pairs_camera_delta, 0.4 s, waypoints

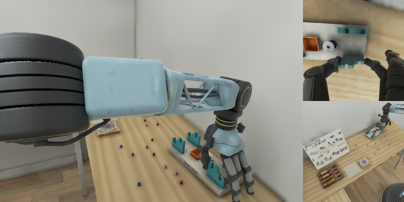R 216 235 636, -1 93 38, 52 33 -79, 63, tips 0 -45 175, 30 99 175, 0 42 177, -30 96 176. Base. Camera 529, 2 -92 -40

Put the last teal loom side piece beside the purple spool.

position x=+0 y=-1 z=+1 grip=+4 thumb thumb_x=+0 thumb_y=-3 thumb_z=+0 index index_x=+0 index_y=+0 index_z=+0 middle middle_x=+0 middle_y=+2 middle_z=+0 ring ring_x=+0 ring_y=+0 ring_z=+0 | base forward=+0 left=+0 turn_left=+0.0
